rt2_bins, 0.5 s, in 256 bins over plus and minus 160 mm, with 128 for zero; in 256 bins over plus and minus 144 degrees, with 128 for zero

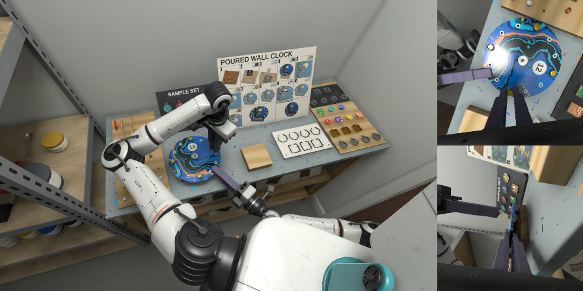R 336 309 42, 39 92 0, 0 0 -100, 6. L 400 339 92, -1 1 -100, 39 92 0, 15. Base. Camera 23 207 744, 51 16 -85, 36 -93 4

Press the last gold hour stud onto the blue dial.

0 128 128 128 128 128 128 255 131 125 118 128 128 128 255 128 128 128
